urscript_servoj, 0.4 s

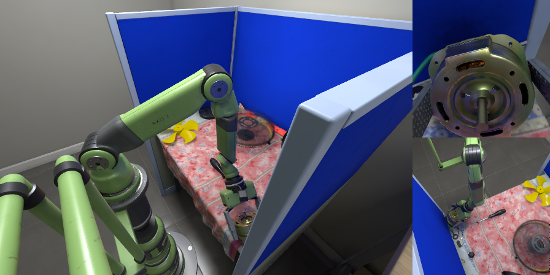R joints 20 58 117 -111 54 -21, 299 -287 52, -11 -72 -68, -99 15 0, 104. Camera 47 -410 646, 42 63 -65, 83 -56 0
servoj([0.3456, 1.0176, 2.0412, -1.9401, 0.9391, -0.3587])
rq_move(1)

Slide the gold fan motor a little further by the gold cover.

servoj([0.3431, 1.0178, 2.0403, -1.9361, 0.9394, -0.3604])
rq_move(33)
